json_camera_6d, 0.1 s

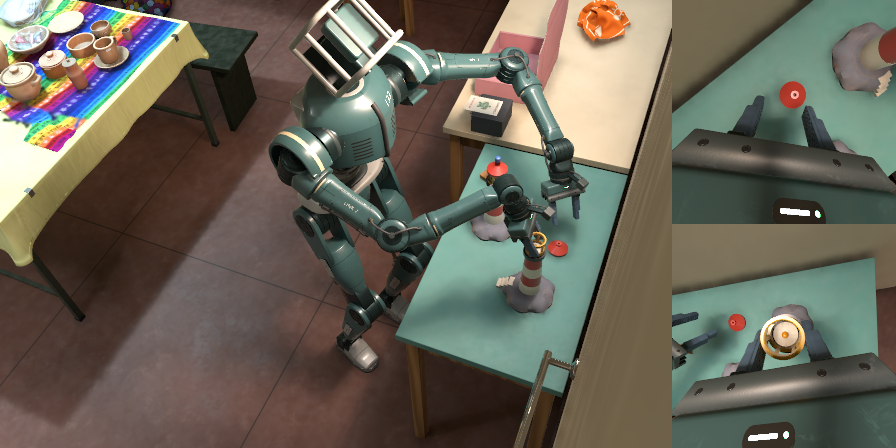R 523 53 1796, 50 66 56, -37 75 -55, 48. L 663 -19 1986, 22 88 43, -96 27 -6, 54. Base. Camera 1713, -13 -63 -77
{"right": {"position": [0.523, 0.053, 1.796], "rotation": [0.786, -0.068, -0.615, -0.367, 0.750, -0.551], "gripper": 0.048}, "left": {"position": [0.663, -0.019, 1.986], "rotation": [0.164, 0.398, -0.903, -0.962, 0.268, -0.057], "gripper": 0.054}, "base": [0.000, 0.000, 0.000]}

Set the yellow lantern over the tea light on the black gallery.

{"right": {"position": [0.524, 0.057, 1.801], "rotation": [0.786, -0.067, -0.615, -0.367, 0.749, -0.551], "gripper": 0.040}, "left": {"position": [0.663, -0.019, 1.986], "rotation": [0.164, 0.398, -0.903, -0.962, 0.268, -0.057], "gripper": 0.054}, "base": [0.000, 0.000, 0.000]}
